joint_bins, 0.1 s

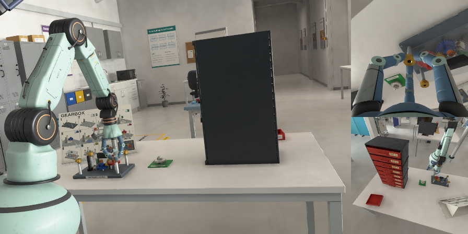R joints -18 22 119 -7 30 -34, 373 131 94, 0 -1 -100, 53 85 -1, 20, tips 0 -18 145, 16 8 145, -16 9 145. Torso joints 205. Base. Camera -524 -1008 472, 75 64 -16, 63 -77 -12

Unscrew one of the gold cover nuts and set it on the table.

128 128 128 130 128 81 10 128 128 128 128 128 128 128 128 128 128 128 128 128
